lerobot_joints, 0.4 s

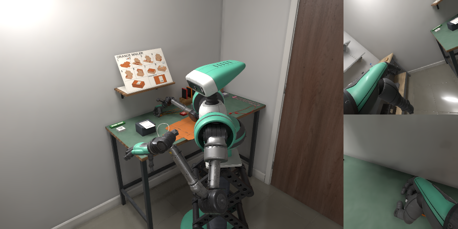R joints 18 43 38 60 41 -58 11, 450 -717 849, 33 24 -91, 58 -82 0, 10, tips 17 29 106, 18 64 108, 6 43 74, -10 40 66, -21 39 60. L joints 7 48 45 132 85 -96 -6, 370 342 1129, 24 -13 -96, -84 46 -27, 96, tips 15 12 123, 21 -106 124, 4 -106 125, -13 -107 122, -28 -104 102. Torso joints 273. Base. Camera 157 1220 1763, 7 -91 -42, -100 -6 -4
{"right_j1.pos": 17.5, "right_j2.pos": 42.9, "right_j3.pos": 38.4, "right_j4.pos": 60.0, "right_j5.pos": 40.6, "right_j6.pos": -58.2, "right_j7.pos": 11.2, "right_grip.pos": 10, "right_thumb_x.pos": 17.3, "right_thumb_y.pos": 29.1, "right_thumb_z.pos": 105.9, "right_index_x.pos": 17.8, "right_index_y.pos": 64.3, "right_index_z.pos": 108.0, "right_middle_x.pos": 6.0, "right_middle_y.pos": 43.4, "right_middle_z.pos": 74.1, "right_ring_x.pos": -9.9, "right_ring_y.pos": 40.3, "right_ring_z.pos": 65.6, "right_little_x.pos": -21.3, "right_little_y.pos": 38.9, "right_little_z.pos": 59.6, "left_j1.pos": 7.1, "left_j2.pos": 47.8, "left_j3.pos": 44.6, "left_j4.pos": 132.2, "left_j5.pos": 85.1, "left_j6.pos": -96.3, "left_j7.pos": -6.4, "left_grip.pos": 100, "left_thumb_x.pos": 15.1, "left_thumb_y.pos": 12.0, "left_thumb_z.pos": 123.1, "left_index_x.pos": 21.1, "left_index_y.pos": -105.7, "left_index_z.pos": 124.2, "left_middle_x.pos": 4.0, "left_middle_y.pos": -106.2, "left_middle_z.pos": 125.3, "left_ring_x.pos": -12.5, "left_ring_y.pos": -106.9, "left_ring_z.pos": 121.5, "left_little_x.pos": -28.1, "left_little_y.pos": -104.4, "left_little_z.pos": 102.2, "t1.pos": 273.1, "forward.pos": 0.0, "left.pos": 0.0, "turn_left.pos": 0.0}

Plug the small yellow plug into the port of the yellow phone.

{"right_j1.pos": 16.5, "right_j2.pos": 43.3, "right_j3.pos": 39.8, "right_j4.pos": 59.3, "right_j5.pos": 41.8, "right_j6.pos": -58.2, "right_j7.pos": 9.6, "right_grip.pos": 10, "right_thumb_x.pos": 17.4, "right_thumb_y.pos": 28.9, "right_thumb_z.pos": 106.0, "right_index_x.pos": 17.2, "right_index_y.pos": 64.2, "right_index_z.pos": 107.2, "right_middle_x.pos": 6.1, "right_middle_y.pos": 43.4, "right_middle_z.pos": 74.1, "right_ring_x.pos": -9.9, "right_ring_y.pos": 40.5, "right_ring_z.pos": 65.7, "right_little_x.pos": -21.0, "right_little_y.pos": 38.9, "right_little_z.pos": 59.7, "left_j1.pos": 7.2, "left_j2.pos": 47.8, "left_j3.pos": 44.6, "left_j4.pos": 132.2, "left_j5.pos": 85.1, "left_j6.pos": -96.3, "left_j7.pos": -6.3, "left_grip.pos": 100, "left_thumb_x.pos": 15.0, "left_thumb_y.pos": 12.0, "left_thumb_z.pos": 123.1, "left_index_x.pos": 21.1, "left_index_y.pos": -105.7, "left_index_z.pos": 124.2, "left_middle_x.pos": 4.0, "left_middle_y.pos": -106.2, "left_middle_z.pos": 125.3, "left_ring_x.pos": -12.6, "left_ring_y.pos": -106.9, "left_ring_z.pos": 121.5, "left_little_x.pos": -28.2, "left_little_y.pos": -104.4, "left_little_z.pos": 102.2, "t1.pos": 273.0, "forward.pos": -0.3, "left.pos": 0.0, "turn_left.pos": 0.0}
